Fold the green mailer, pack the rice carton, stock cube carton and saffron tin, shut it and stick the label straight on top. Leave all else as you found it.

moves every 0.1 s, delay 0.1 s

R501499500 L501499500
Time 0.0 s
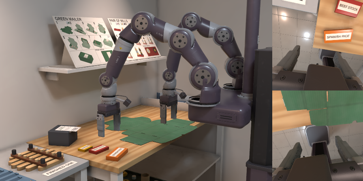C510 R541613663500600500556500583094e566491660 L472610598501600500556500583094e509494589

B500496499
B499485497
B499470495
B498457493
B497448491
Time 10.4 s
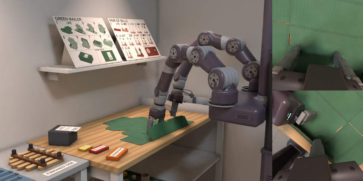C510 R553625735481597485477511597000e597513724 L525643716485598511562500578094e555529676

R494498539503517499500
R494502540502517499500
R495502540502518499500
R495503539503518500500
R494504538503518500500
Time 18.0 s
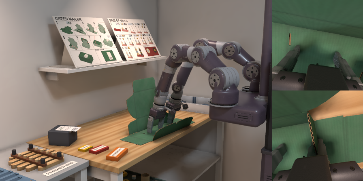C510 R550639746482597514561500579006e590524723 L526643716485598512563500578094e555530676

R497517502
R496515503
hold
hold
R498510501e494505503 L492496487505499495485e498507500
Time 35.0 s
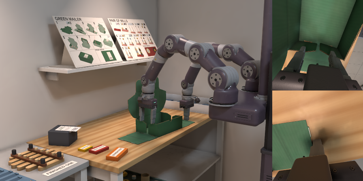C510 R579643777500600501564499577000e605530746 L515626701498600501577502436066e547517666

R498497494497501502500
R498491496495501504500
R497485496492501508500
R494481494489501512500
R491480491488501514500
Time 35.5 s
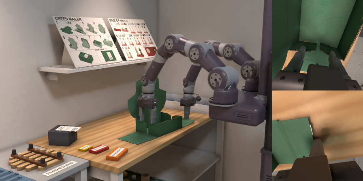C510 R579639775493600493565509576000e608527747 L515626701498600501577502436066e547517666

R489479488489501515500
R486481484490501517500e512490505 Le498508502
R483484481490502517500
R480488479491504517500
R479493478493505516500
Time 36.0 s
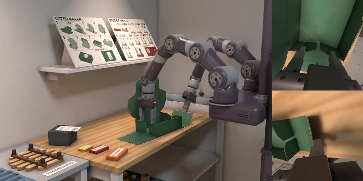C510 R573629768465590474559543569000e615521750 L515626701498600501577502436066e547518666

R480500478496504512500
R482509479498503508500
R493520491
R504528504499500501500
R507527507
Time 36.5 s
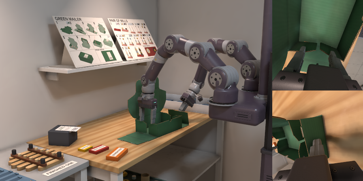C510 R565631759447580471553558562000e614525749 L515626701499600501577502436066e547518666

R504520504500500500510
R500505499500500499508
R497491496500500499518
R495485494
R493484493500500500516
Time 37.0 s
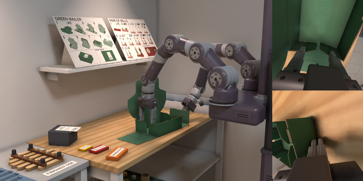C510 R567637761447579470553559561014e615531751 L515626701498600501577502436066e547518666

R492486491
R491488490500500499511
R487489488
R483489486501500498505
R481490486502499496500
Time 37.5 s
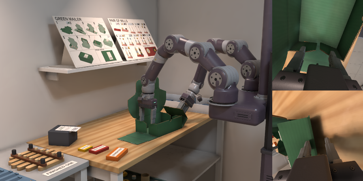C510 R563629756447579470553558562040e613524747 L515626701499600501577502436066e547518666

R479491487503498493503
R476494485504497490500
R473497483505497488500
R473501484506497486500
R476505487508498485500
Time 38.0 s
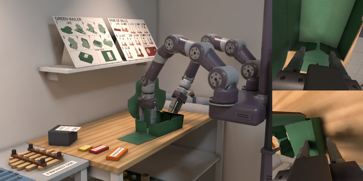C510 R552624748460588473557547567048e603518737 L515626701499600501577502436066e547518666

R482512494511499486500
R488519501513500488497
R492519506515501490500
R494516508517502493494
R495516509518501498500
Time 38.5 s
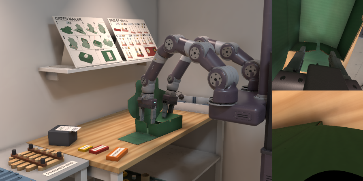C510 R544631746483598492564517575046e591522728 L515626701499600501577502436066e547518666

R495517509518501502500
R495517507515501505500
R495514505512500508496
R497506504509500510500
R502501503507500509488
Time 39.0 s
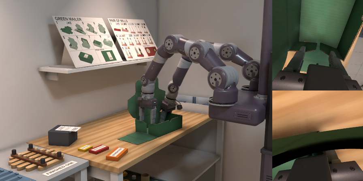C510 R541639750477595520565499576037e587526722 L515626701499600501577502436066e547518666

R505498505506500505500
R507497507
R506498507502501499490
R504499505501501499484
hold
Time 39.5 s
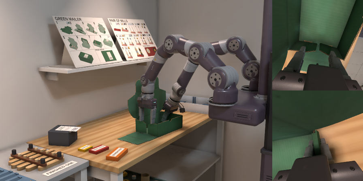C510 R542638751467591527565501576018e596530719 L515626701499600501577502436066e547518666

hold
L502511497499500499495
R501502502500500500496 L502504497499495498500
R501507502 L501491498499487499494
R502511502 L499483495500482500500
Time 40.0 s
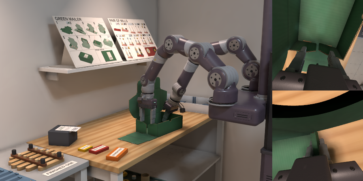C510 R542638752468591527565500576013e596530718 L515626700500600500579500438061e547518666

R502515502 L494482492500482500493
R502518502 L488489487500482500500
R502517502 L484498482500481500494
R502517502 L481502480500481500500
L480503479500482500494
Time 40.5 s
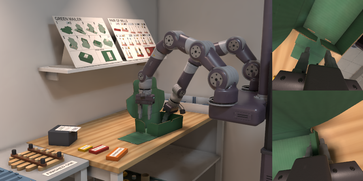C510 R542640752468591527565500576014e596532719 L511620694500600500595500469042e546513661

L480503479500482500500
L480502479500482500494
L480503479499482500500
L481503480499482500494
L482505481500482500500
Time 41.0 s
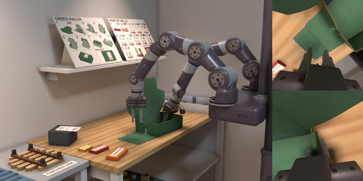C510 R542641752468591526565500576014e595532719 L500622682500600500600500504030e539514654

L484507482500482500494
L485510484500482500500
L486512486499482500494
L488514487499481500500
L490516489500482501496
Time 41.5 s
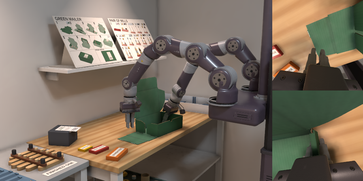C510 R542641752468591526565500576014e595531719 L491626671501600500593500538012e533519649

L492519492500482501500
L493522493500482500494
L494524495500482500500
L496526497500482500500
L498523498500486501500
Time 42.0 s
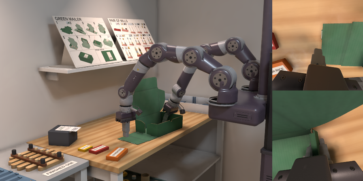C510 R542641751469591526565500576014e595531719 L487638666501600500574500567000e528528647

L499516499
L500508501
L500503501
hold
hold
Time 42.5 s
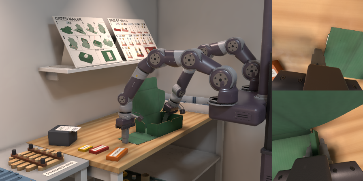C510 R542641751469591526565500576014e595531720 L487644666500600500565500576000e526533647

L504503504
L506503506
L507503507
L506502506500500499500
L505497504502499497500
L503491503505498495500
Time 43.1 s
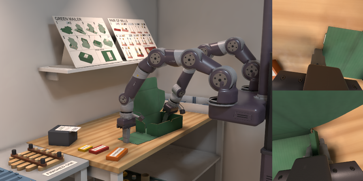C510 R542641751469591526565500576014e595531720 L488644667500600500565501576000e527533648

L504484504510499493500
L506480507514500491500
L508479510516500491500
L511479514517499491500
L514481518517499492500
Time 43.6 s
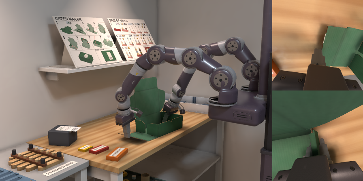C510 R542641751469591526564500576014e595531720 L490636669512597520562477575000e526528641

L517484521518498493500
L518488522518497494500
L519493523517496495500
L520500524513497497500
L518509522509498498500
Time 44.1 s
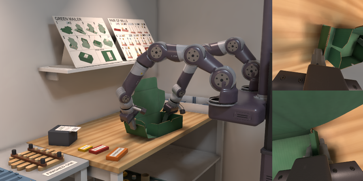C510 R542641751469591526564500576014e595531720 L498628679521584550554447566000e526525637

L507520509
L496528495
L494526492500500500500
L497519496500500500510
L500504501500500500508
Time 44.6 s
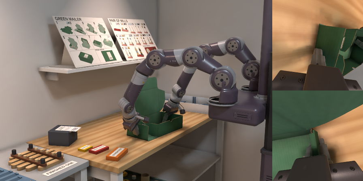C510 R542641751469591526564500576014e595531720 L500638682521579558551441562000e524534637

L503492505499500500512
L505485507
L506485508500500500513
L507486509500500500500
L508488511500500500510
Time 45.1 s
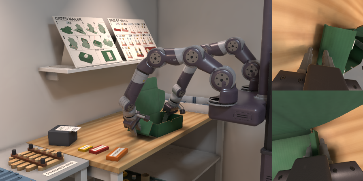C510 R542641751469591526564500576014e595531720 L501634683521579558551441562030e525531638

L510489515499500501500
L512489519498500501505
L511490522495501501500
L510491524493502502504
L511494528490503503500
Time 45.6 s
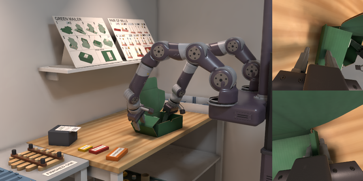C510 R543641751469591526565500576014e595531720 L507628690520581555552444564045e530524643

L512497530488503503500
L511501529485503504500
L509504525484502506500
L503512518485501508500
L497518511486500511497
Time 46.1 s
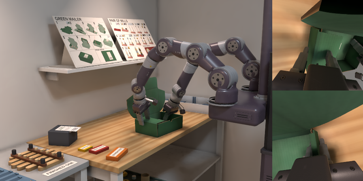C510 R543641751469591526565501576014e595531719 L512627704517593533559464572049e538521657

L493518507488499514500
L491516505491499516494
L490516504495499517500
L491517504499499517497
L492516505504499515500
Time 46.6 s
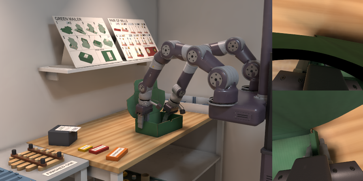C510 R543641751469591526565500576014e595531719 L509636707492599514564495577040e544525667

L493514505507499513500
L495507502508500511500
L496499499508501509487
L496496496505500506500
L495496495
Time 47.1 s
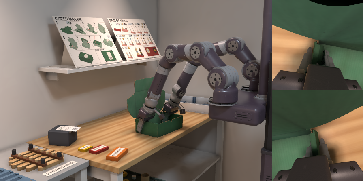C510 R543641751468591526564501576014e595531720 L506640709470592526564499577027e549530665

L495497496
L496498497499500501484
hold
L498500500
L498503500
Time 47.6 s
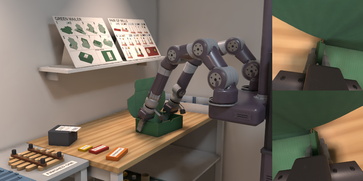C510 R543641751468591526564501577014e595531720 L505640707468591527564500577013e551531662

L498508500
R500514503502501501500 L499510501500499500500
L499514500
L499517500
L499518500
